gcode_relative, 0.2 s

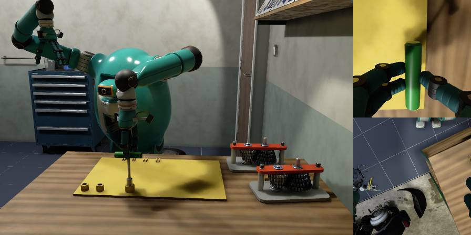R 315 -198 401, 0 0 -100, 0 100 0, 126, tips 0 -75 146, 12 74 147, -12 74 147. L 542 370 144, 1 1 -100, 95 32 1, 14, tips 0 17 145, 12 -15 146, -12 -13 146. Base. Camera 1348 933 507, -87 -42 -24, -44 90 1

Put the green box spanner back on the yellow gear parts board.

T2 G91 G1 X0.0 Y-0.1 Z-5.1 A0.0 B0.0 C0.0 S0.0
